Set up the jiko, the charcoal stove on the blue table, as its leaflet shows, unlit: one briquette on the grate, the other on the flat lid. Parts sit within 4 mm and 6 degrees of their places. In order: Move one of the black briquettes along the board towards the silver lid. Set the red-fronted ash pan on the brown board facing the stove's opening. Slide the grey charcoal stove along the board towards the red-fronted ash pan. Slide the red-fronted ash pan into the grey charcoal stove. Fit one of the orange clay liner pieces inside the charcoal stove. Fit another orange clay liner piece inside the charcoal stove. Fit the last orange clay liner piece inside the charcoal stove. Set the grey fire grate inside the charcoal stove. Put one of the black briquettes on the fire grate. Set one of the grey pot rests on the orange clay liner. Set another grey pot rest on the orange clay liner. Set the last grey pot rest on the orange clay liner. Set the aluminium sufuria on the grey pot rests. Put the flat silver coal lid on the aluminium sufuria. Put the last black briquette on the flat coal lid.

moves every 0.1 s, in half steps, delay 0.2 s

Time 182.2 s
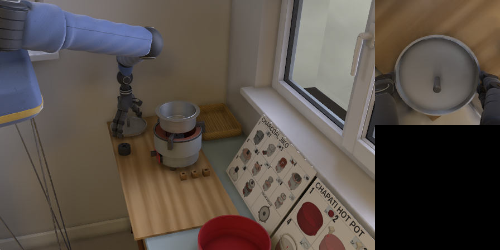C530 R430762708501600500455501411152t500398670i515600673m485600672e466624620

R502418496i500478508m500479508
R504392491
R510376482498498501500
R515372474498496501500e550416478
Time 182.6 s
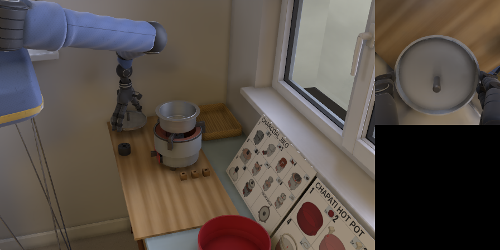C530 R430751708501600501454501411152t500398670i515599673m485599673e470618620

R524374464498494501500
R534380453498492501500
R544392439498490501500
R555404426498490501500
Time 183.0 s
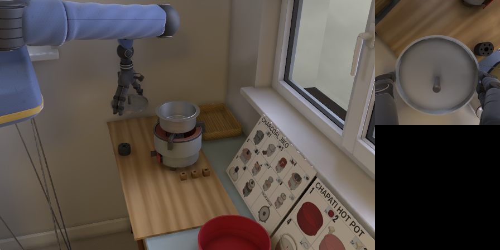C530 R435725702501600501457502410152t500398670i515599673m485599673e481601614

R562418414497488502500
R566430406497486502500
R568436405497486502500
R568438405498488501500e557446403
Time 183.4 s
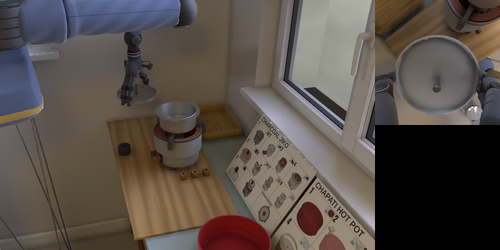C530 R447706686501600501465502406152t500398670i515599673m485599673e496587599

R568440405497488499500e551448400
R568440405497486499500e544454397
R568444405497486502500e539460393
R568454405497486502500e535460391
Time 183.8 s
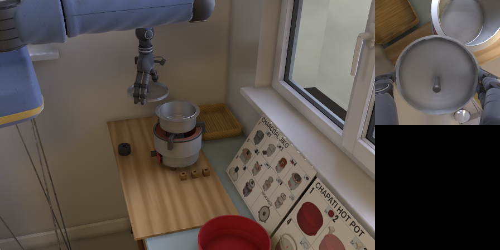C530 R462694666501600502474502403152t500398670i515599673m485599673e508576577

R565482412498488501500e522444411
R556508424498488501500e510428437
R534532453e503458470
R514536482
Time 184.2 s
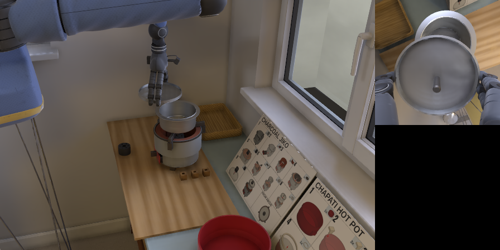C530 R477688647500600501484501401152t500398670i515599673m485599673e515565555

R501526497
hold
R497496499
hold
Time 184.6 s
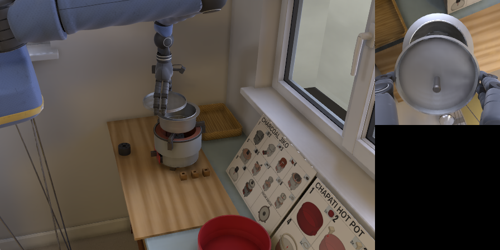C530 R480694643499600500486500401152t500398670i515599673m485599673e516562552

hold
hold
hold
hold
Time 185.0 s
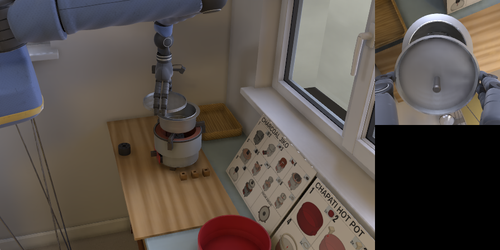C530 R480694642500600500486500401152t500398670i515599673m485599673e516562552

hold
R497496502
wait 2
R496496500
hold
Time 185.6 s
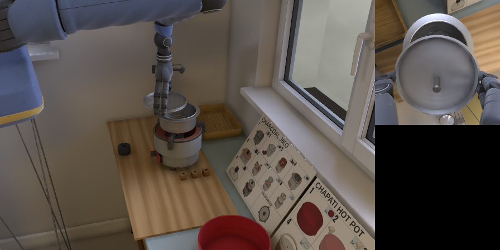C530 R480694643500600500486500401152t500398670i515599673m485599673e516562552

R498496501
R513498499
R533500496
R550502493502500499500
R554504492
R542510492
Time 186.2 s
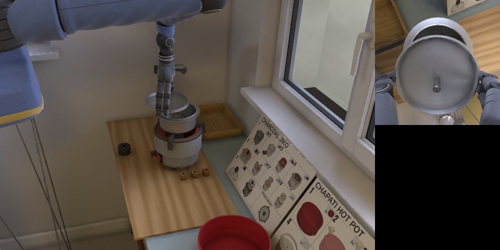C530 R484694642500600500486500401152t500398670i515599673m485599673e516562550

R524516497
R507516500
R498510501
R496506500
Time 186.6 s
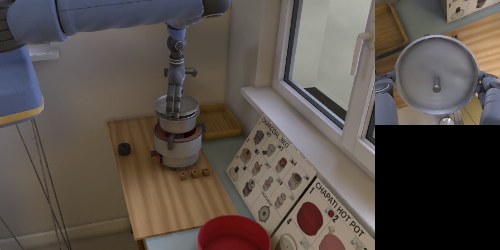C530 R493697641500600501486501401152t500398670i515599673m485599673e517563546

R497506499
R497506499
R497504499
R498502501
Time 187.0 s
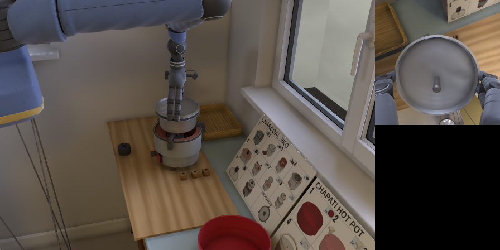C530 R493700641500600501486501401152t500398670i515599673m485599673e517566547

R498502501
R497500499
hold
Rt500527510i500479508m500480507
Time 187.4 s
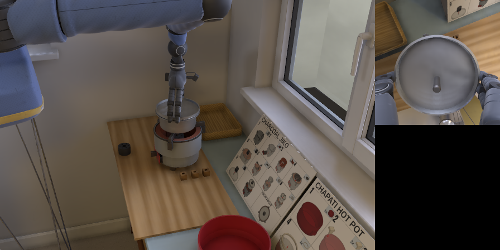C530 R494702641500600501486501401152t500398670i515599673m485599673e517566547

hold
Rt500521509i500483507m500484507
Rt500508504i500494503m500494503
Rt500499500i500501500m500501500
Rt500498499i500502499m500502499
Rt500497498i500503498m500503498
Rt500497497i500504497m500504497
Rt500490491i500511491m500510492
R496496500t500492493i500510492m500510492
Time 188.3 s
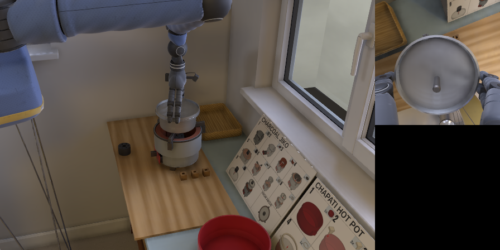C530 R494702641500600501486501401152t500395669i515602672m485601672e517566547

R496492500
R497474499i500503498
R497458499e498474497
R496464500
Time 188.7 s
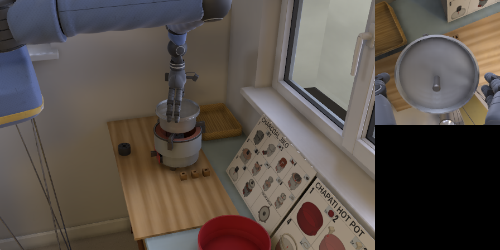C530 R493701641500600501486501401152t500387661i515612664m485611664e517566547

hold
hold
hold
hold
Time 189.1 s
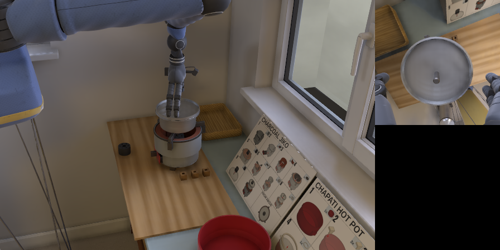C530 R493695641500600501486501401152t500386661i515613663m485612663e517562546

R496474500507498493500t500502502i500497502m500496503
R487450499517496482500t500510508i500488508m500488509
R464426499527486471500t500511509i500489508m500488509
R437424502531470466500t500511509i500488509m500488509
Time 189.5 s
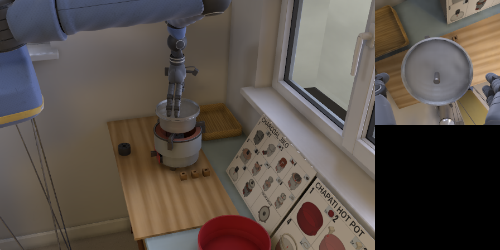C530 R494694641502600503487503401152t500387661i515612664m485611664e517561544

R407450509525452465500t500511507i500489507m500488507e497474495
R383490512515440467500t500513507i500488507m500488506e495496536
R374522518503434475500t500513505i500487505m500488504e492516566
R376538517494434483500i500489503m500490502e490526575
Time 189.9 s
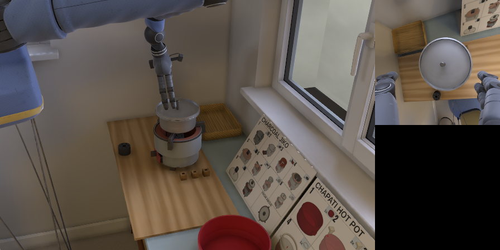C530 R482680642520595525510524403152t500400672i515599674m485597675e517553538

R377544515489436486500t500505501i500489501m500487501
R378546513489438486500t500503500i500489500m500489500
R389558511491442489500t500505499i500490499m500490499
R404572508492450491500t500510499i500490499m500490499
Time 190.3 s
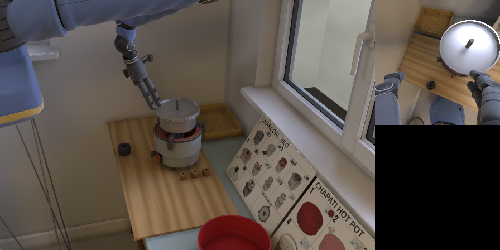C530 R453688645520592534562515423145t500413677i515581679m485579679e513558563

R426590506495462492500t500510500i500489500m500489500e485584555
R443600507497472495500t500510500i500488500m500488500e488590538
R461604506498480497500t500509500i500487500m500488500e493598516
R473604503501486497500t500509500i500488500m500488500e497598499
